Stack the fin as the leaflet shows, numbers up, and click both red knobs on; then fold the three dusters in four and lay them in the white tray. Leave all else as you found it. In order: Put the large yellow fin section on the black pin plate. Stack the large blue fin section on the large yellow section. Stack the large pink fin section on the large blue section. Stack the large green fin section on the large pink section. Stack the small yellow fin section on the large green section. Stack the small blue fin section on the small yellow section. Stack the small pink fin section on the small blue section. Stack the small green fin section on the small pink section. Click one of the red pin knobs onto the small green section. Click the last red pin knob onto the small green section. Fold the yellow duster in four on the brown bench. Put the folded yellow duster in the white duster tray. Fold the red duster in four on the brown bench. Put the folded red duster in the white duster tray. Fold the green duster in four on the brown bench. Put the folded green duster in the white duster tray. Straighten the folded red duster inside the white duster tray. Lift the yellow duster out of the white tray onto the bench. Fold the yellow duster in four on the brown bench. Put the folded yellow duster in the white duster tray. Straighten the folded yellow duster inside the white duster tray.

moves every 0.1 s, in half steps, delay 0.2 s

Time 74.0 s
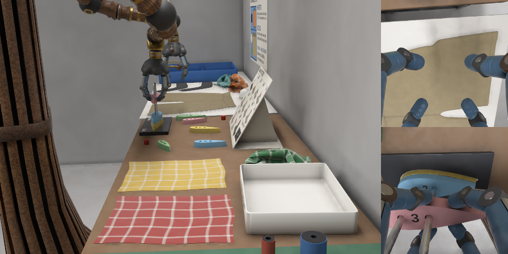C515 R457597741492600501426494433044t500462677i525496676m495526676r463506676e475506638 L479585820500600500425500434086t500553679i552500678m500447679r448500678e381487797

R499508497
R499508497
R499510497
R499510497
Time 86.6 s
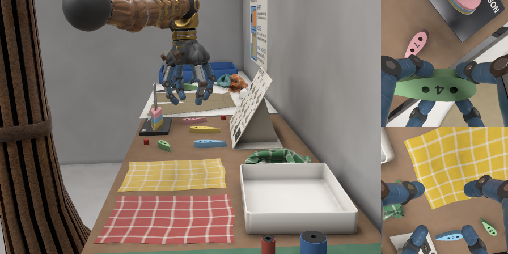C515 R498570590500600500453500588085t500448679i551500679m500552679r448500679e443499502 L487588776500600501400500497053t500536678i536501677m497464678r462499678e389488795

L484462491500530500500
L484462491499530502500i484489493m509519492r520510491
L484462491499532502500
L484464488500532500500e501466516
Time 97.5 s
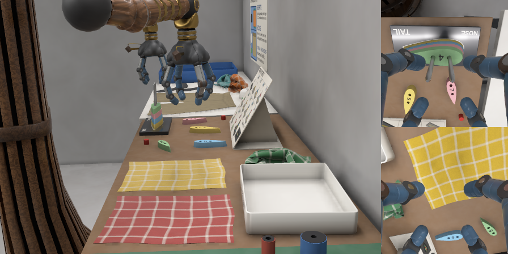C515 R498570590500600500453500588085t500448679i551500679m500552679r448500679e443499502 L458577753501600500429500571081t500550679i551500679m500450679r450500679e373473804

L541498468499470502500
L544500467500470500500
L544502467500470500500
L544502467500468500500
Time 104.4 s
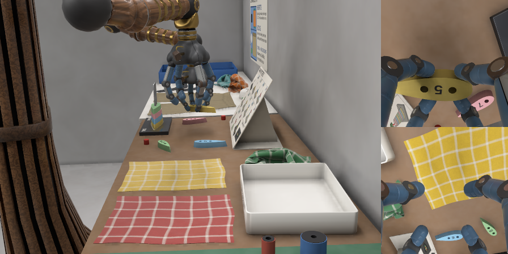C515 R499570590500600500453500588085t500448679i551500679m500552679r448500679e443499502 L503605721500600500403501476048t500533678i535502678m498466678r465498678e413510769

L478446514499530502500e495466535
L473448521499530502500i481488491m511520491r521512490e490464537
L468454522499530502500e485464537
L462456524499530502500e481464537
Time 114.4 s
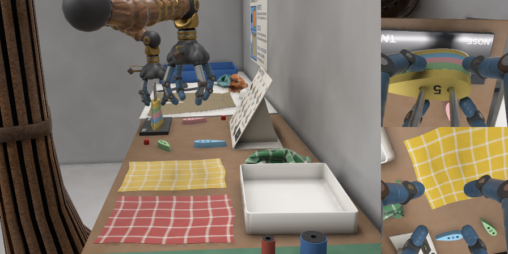C515 R498570590500600500453500588085t500448679i551500679m500552679r448500679e443499502 L457604754500600500429500570077t500548679i549500679m500451679r452500679e374487797

L498476499
L498466499
L498454499
L497444501
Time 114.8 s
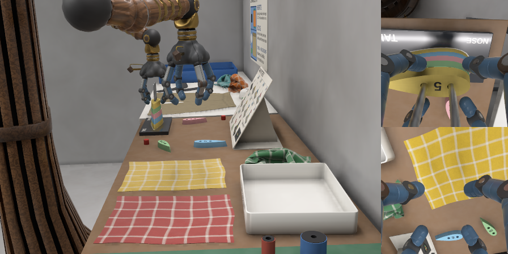C515 R498570590500600500453500588085t500448679i551500679m500552679r448500679e443499502 L457601754500600500429500570077t500548679i549500679m500452679r452500679e374486798

L498434499
L498426499e504458520
L501424494499498502500
L506430487499496502500
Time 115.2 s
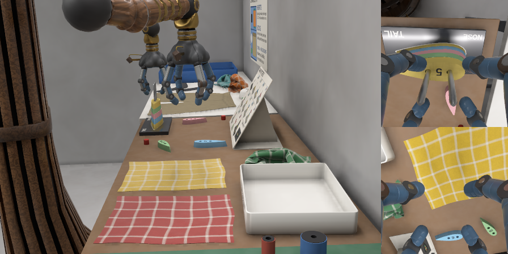C515 R498570590500600500453500588085t500448679i551500679m500552679r448500679e443499502 L457589754500600500429500570077t500548679i549500679m500452679r452500679e372480801

L516452470500488500500
L526474453500480500500
L535490439499474502500
L541498431500472500500
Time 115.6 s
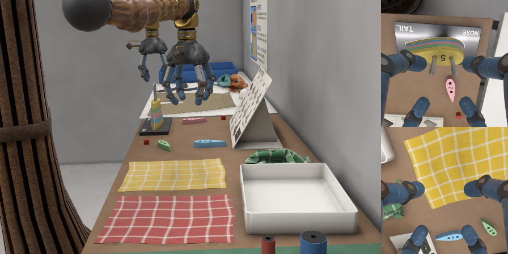C515 R498570590500600500453500588085t500448679i551500679m500552679r448500679e443499502 L459574751500600500425500567077t500548679i549500679m500452679r452500679e374474803

L541500426500470500500
L540500428500470500500
L539502430500470500500
L540502428501470498500
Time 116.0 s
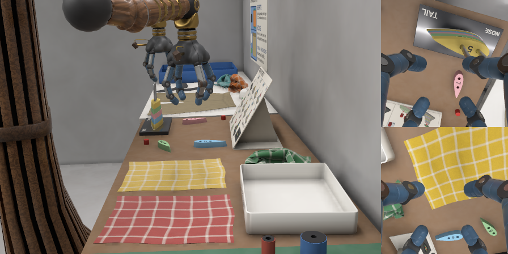C515 R499570590500600500453500588085t500448679i551500679m500552679r448500679e443499502 L468573736499600500413500549077t500548679i549500679m500452679r452500679e386485798

L540500428501470498500e560542455
L539500430501470498500
L541500431501472498500
L541502431499472497500
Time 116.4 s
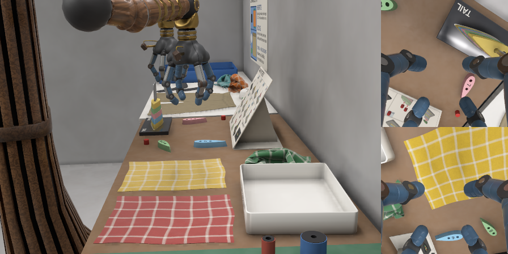C515 R498570590500600500453500588085t500448679i551500679m500552679r448500679e443499502 L477573720499600500404499527077t500548679i549500679m500452679r452500679e399496788

L538506432499470497500
L536514433500470500500e551534442
L536526437501470498500e547532442
L535536439499470497500
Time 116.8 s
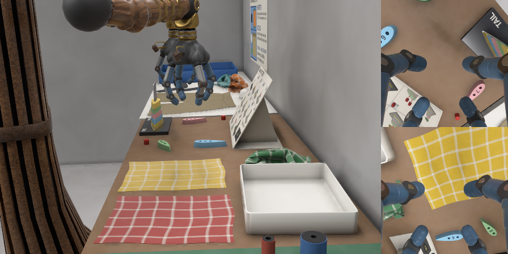C515 R499570590500600500453500588085t500448679i551500679m500552679r448500679e443499502 L487574704499600500400499504077t500548679i549500679m500452679r452500679e410505775

L533542443499470497500
L532544444501470498500
L532546444500470496500
L532546444500470496500e528522440
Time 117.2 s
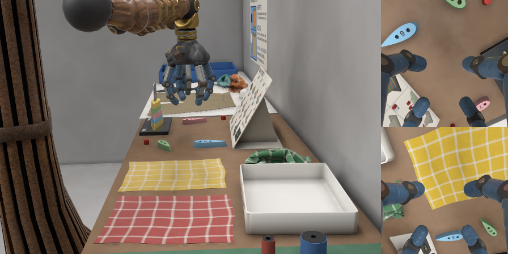C515 R499570590500600500453500588085t500448679i551500679m500552679r448500679e443499502 L495582690499600500402499480077t500548679i549500679m500452679r452500679e419513761

L530546444499470497500e531516442
L532546444499472497500
L531546446500472496500
L530548450500474496500
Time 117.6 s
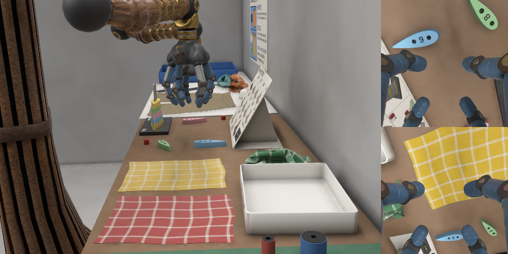C515 R499570590500600500453500588085t500448679i551500679m500552679r448500679e443499502 L503593677499600500410499457077t500548679i549500679m500452679r452500679e426518747

L522556462499480497500
L515564478499488497500e512506464
L506570492e505504476
L502572501498498495500e498506479
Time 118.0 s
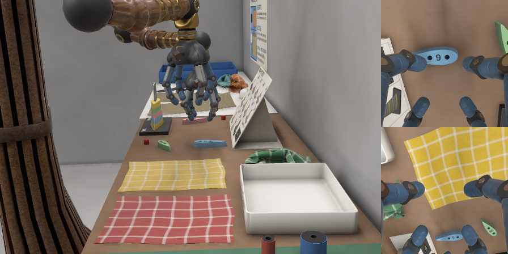C515 R499570590500600500453500588085t500448679i551500679m500552679r448500679e443499502 L509604666498600500420499440077t500548679i549500679m500452679r452500679e432521733

L498568504
L498558504
L499546502499502497500
L498534504
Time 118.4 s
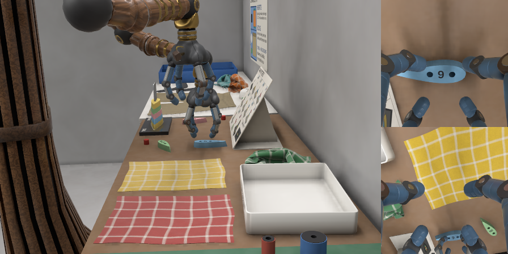C515 R499570590500600500453500588085t500448679i551500679m500552679r448500679e443499502 L510621664499600500422499437077t500548679i549500679m500452679r452500679e432522728

L498522504
L499512502
hold
hold
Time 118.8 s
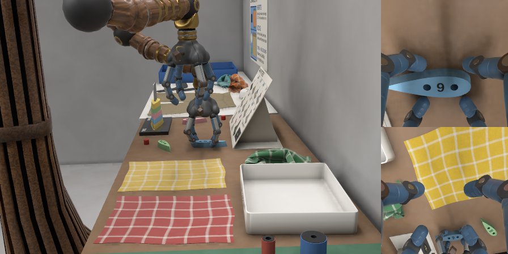C515 R499570590500600500453500588085t500448679i551500679m500552679r448500679e443499502 L510629664500600500421500438077t500548679i549500679m500452679r452500679e432523724

hold
L497500501
Lt500498500i497500500m500502500r503500500
Lt500492500i491500500m500508500r509500500
Lt500489500i487500500m500511500r512500500
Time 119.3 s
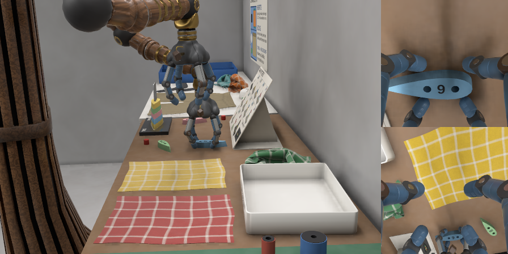C515 R499570590500600500453500588085t500448679i551500679m500552679r448500679e443499502 L510630664500600500421500438077t500548679i549500679m500452679r452500679e432524724

Lt500489500i487500500m500512500r513500500
Lt500489500i488500499m500512500r512500499
Lt500496500i494500499m500505500r506500499
Li495500498m501503498r505500498
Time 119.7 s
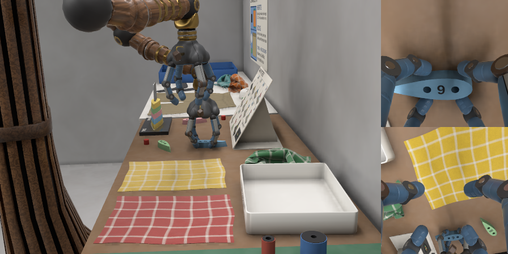C515 R499570590500600500453500588085t500448679i551500679m500552679r448500679e443499502 L510630664500600500421500438057t500538679i537500679m500461679r462500679e432524724

Lt500493496i487499494m501512494r513501494
Lt500487493i480499490m501520490r521501490
Lt500485493i477499489m501522490r523501489
Lt500487494m502520491
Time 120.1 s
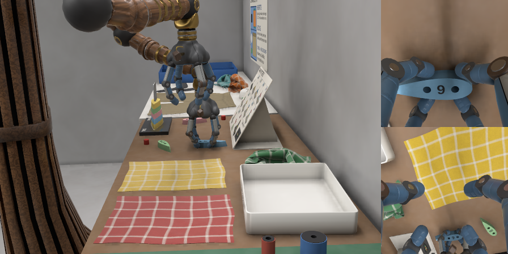C515 R499570590500600500453500588085t500448679i551500679m500552679r448500679e443499502 L510630664500600500421500438050t500535679i534501679m499465678r466499679e432524724

Li480495491r521504490
Lm504518492
Li480494491r521505490
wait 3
L497498503i480493491m505518492r521506490
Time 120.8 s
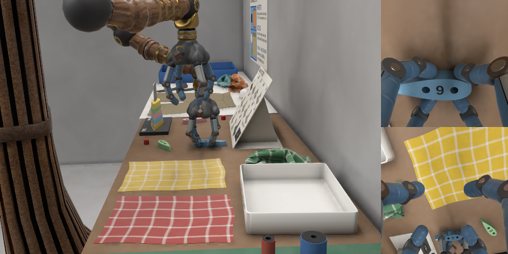C515 R499570590500600500453500588085t500448679i551500679m500552679r448500679e443499502 L510630664500600500421500438046t500533677i532503678m498467677r467498678e432524724

hold
L497498503
hold
Li480492491m506518492r521507490
hold
L497496501
L497492501i480491490r521508489
L497486501
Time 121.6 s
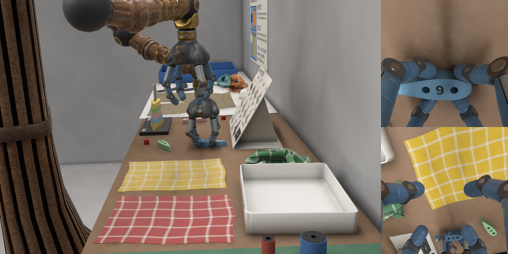C515 R499570590500600500453500588085t500448679i551500679m500552679r448500679e443499502 L510630665500600500421500438046t500533677i532502678m498467677r467498678e432524724

L497474501e508494510
L497462503i480491490m507518492r521509490
L495452506500504500500
L491446509500508500500
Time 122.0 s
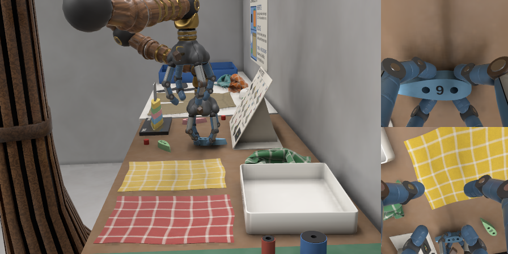C515 R499570590500600500453500588085t500448679i551500679m500552679r448500679e443499502 L510627665500600500422500438046t500533677i532502678m498467677r468498678e432523726

L487444518502514501500i480490490m508518492r521510490
L481446527501522503500e498486539
L479448532499528502500e497484545
L479450536500532500500e494484546
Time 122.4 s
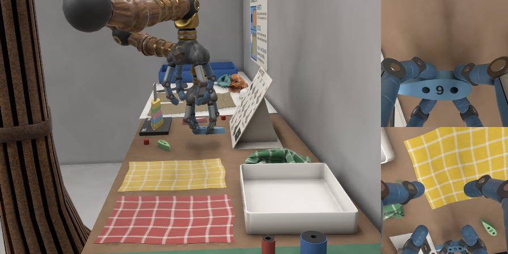C515 R499570590500600500453500588085t500448679i551500679m500552679r448500679e443499502 L509615667501600500418501443046t500533677i532502678m498467677r467499678e429523732

L476452537502532501500e496482547
L475452535501532503500i480489490m509518492
L477452536501532503500
L476452537501530503500i480488490m510518492r521511490
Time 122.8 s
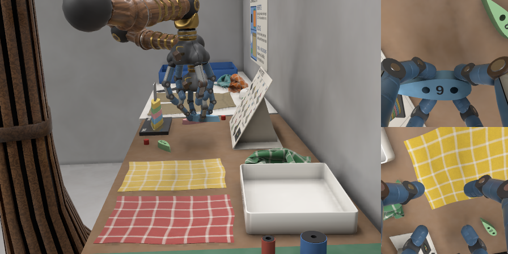C515 R499570590500600500453500588085t500448679i551500679m500552679r448500679e443499502 L504604674501600500407501464046t500533677i532502678m498467677r467499678e426520743

L474452541501530503500
L471456548501530503500e493470554
L466462555499528502500e483468560
L460466563499526502500
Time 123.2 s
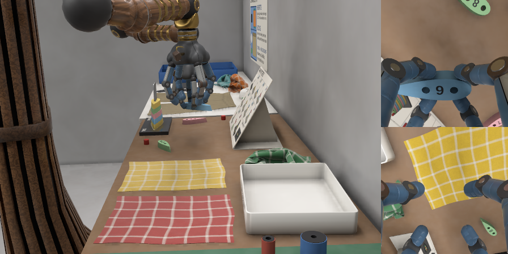C515 R499570590500600500453500588085t500448679i551500679m500552679r448500679e443499502 L499593682501600500401501487046t500533677i532501678m498467678r467499678e423515754

L458468567501526503500i480488490m511518491r521512489
L457470568501526503500
L459470569499526502500
L457470568499526502500e465454561
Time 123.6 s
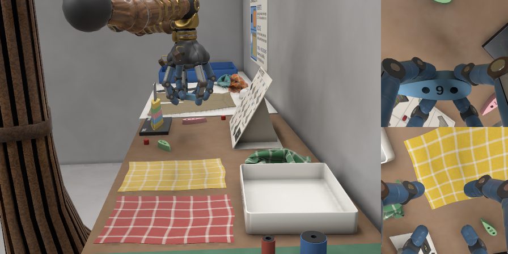C515 R499570590500600500453500588085t500448679i551500679m500552679r448500679e443499502 L491586695501600500400501508046t500533677i532501678m498467678r467499678e416509768

L457470568501526503500
L457468568501526503500
L459468569500524500500t499488494m512518491r521513489
L459470569500524500500
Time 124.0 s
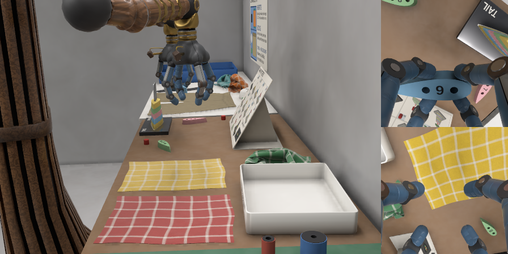C515 R498570590500600500453500588085t500448679i551500679m500552679r448500679e442499502 L482579710501600500404501528046t500533677i532501678m498467677r467499678e407500782

L457474568501526503500
L456480568501526503500
L457486570499524502500
L456492572499522502500t499488495i480487490m513518492e446446537
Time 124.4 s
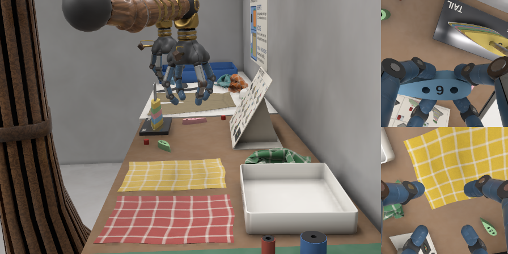C515 R498570590500600500453500588085t500448679i551500679m500552679r448500679e443499502 L473573726501600500411501546046t500533677i532501678m498467677r467499678e395489794

L457494570500522500500
L456496568500522500500
L462500559501518503500
L469506547501516503500
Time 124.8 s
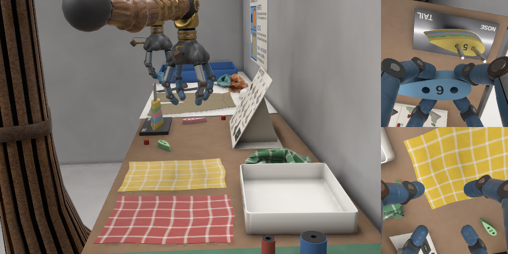C515 R498570590500600500453500588085t500448679i551500679m500552679r448500679e443499502 L464571741501600500421501562046t500533678i532501678m498467678r467499678e381477802

L479512532500510500500
L487516518500506500500
L492516507
L497512501
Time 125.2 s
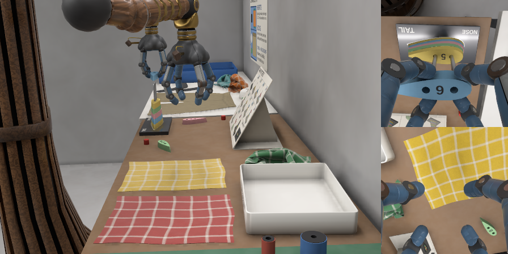C515 R498570590500600500453500588085t500448679i551500679m500552679r448500679e443499502 L457572752500600500430500571046t500533678i532501678m498467678r467499678e372471805

hold
hold
hold
hold
